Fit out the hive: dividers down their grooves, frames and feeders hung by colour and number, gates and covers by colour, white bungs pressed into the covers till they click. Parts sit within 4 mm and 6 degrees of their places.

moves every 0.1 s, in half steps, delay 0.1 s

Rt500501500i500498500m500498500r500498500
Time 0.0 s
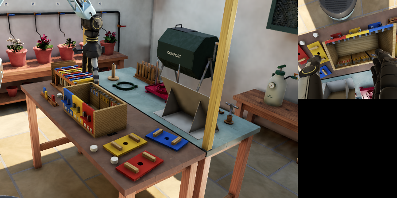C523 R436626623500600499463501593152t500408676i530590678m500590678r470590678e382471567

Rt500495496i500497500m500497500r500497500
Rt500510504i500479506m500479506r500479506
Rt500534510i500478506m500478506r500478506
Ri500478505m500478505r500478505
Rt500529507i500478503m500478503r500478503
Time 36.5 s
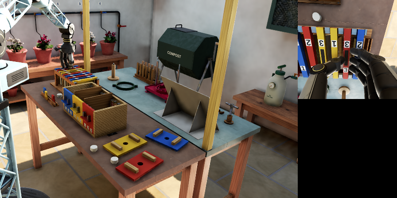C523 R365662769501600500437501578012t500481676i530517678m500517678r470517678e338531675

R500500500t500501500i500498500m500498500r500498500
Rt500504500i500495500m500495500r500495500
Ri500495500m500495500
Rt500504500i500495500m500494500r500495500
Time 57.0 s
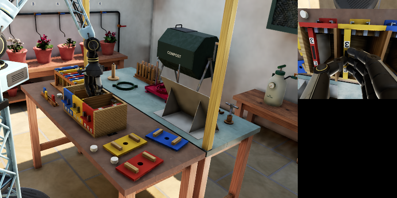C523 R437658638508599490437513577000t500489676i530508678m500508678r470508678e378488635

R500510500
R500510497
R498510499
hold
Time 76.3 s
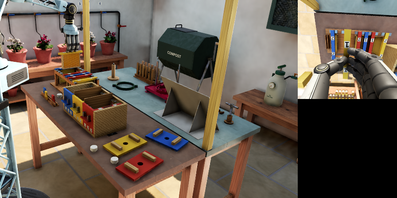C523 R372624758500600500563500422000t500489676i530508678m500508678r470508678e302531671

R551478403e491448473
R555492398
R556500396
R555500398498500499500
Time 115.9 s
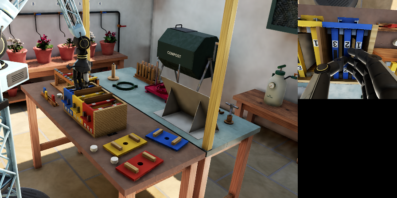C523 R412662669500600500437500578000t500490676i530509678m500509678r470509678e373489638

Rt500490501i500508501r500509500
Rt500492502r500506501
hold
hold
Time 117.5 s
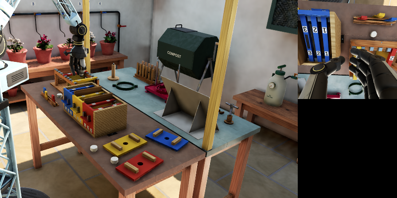C523 R400649701500600499437501578013t500481676i530517678m500517678r470517678e354489646

R459500600
R458500602
R458500602
R460500603e468548541
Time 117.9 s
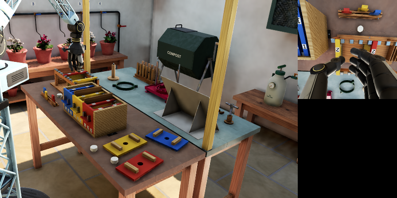C523 R392649719500600499437501578013t500481676i530517678m500517678r470517678e348497654

R459502600
R462510594
R469522575
R481538546
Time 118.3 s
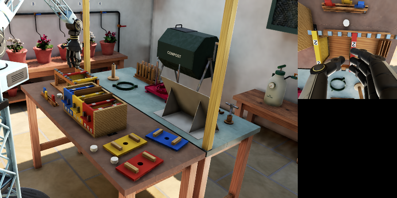C523 R384650742500600499437501578013t500481676i530517678m500517678r470517678e342508663

R491540521
R498524506
hold
hold
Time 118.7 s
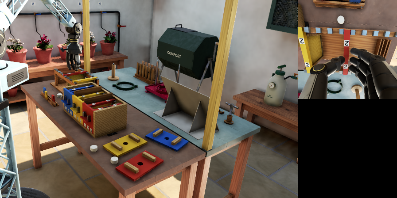C523 R382657747500600499437501578013t500481676i530517678m500517678r470517678e342515667

hold
R502512501
R502524501
R502528501
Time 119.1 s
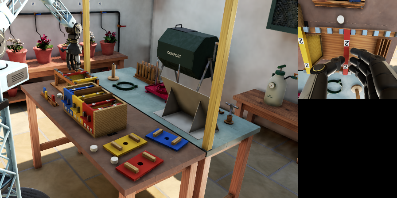C523 R382658747500600500437500578013t500481676i530517678m500517678r470517678e342515667

R500522500
R500512497
hold
hold
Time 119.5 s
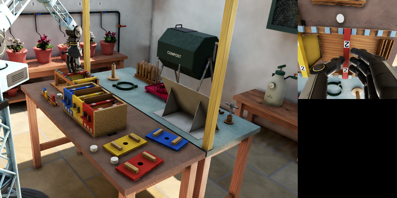C523 R382662747500600500437500578013t500481676i530517678m500517678r470517678e343518669

hold
Rt500504500i500496500m500496500r500496500
Rt500506500i500495500m500494500r500495500
Ri500495500r500495500
Rt500506500i500495500m500494500r500494500
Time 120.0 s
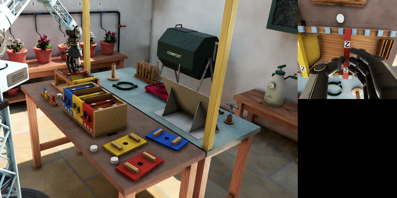C523 R382662747500600500437500578008t500483676i530515678m500514678r470514678e343518669

Rt500506500i500495500m500494500r500494500
Ri500495500
Rt500514494i500493497m500492497r500493497
Rt500526486i500487494m500485493r500486493
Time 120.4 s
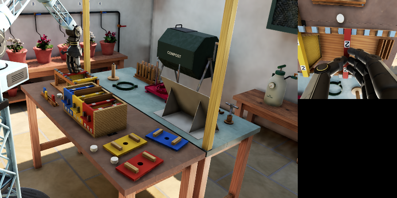C523 R382661747500600500437500578000t500489677i530508678m500509679r470508679e343518669

Rt500534478i500482491m500480490r500481490
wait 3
R500488500
R500470500
R500438500e486466482
R500416500
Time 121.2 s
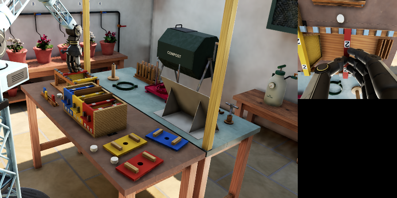C523 R382659747500600500437500578000t500489676i530508678m500508679r470508679e342516668

R499396502
R501390498
R504386495
R509390489
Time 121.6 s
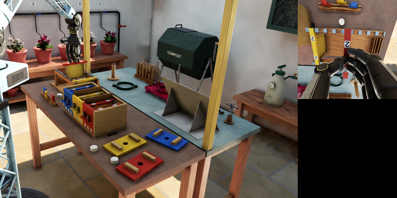C523 R382639747500600500437500578000t500489676i530508678m500508679r470508679e340505661

R525414461e498444458
R541444431
R552474408
R556490402
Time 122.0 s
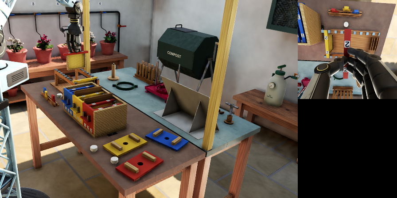C523 R386621739500600500437500578000t500489676i530508678m500508679r470508679e340493652

R558500400
R555500401
R556498399
R558498400
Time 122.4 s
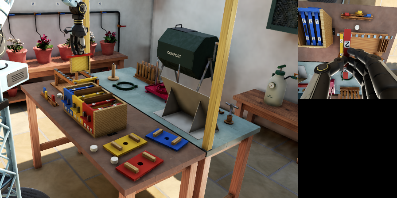C523 R398620719500600501437500578000t500489676i530508678m500508679r470508679e345483641

R558500400e521472460
R558500400
R556498399
R556498399
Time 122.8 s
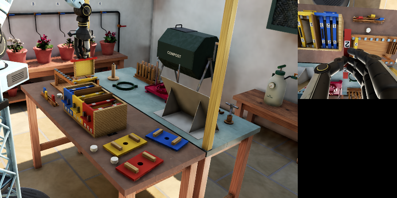C523 R409620698500600501437500578000t500489676i530508678m500508679r470508679e351477632

R558500400
R556500402
R555500401
R556498399
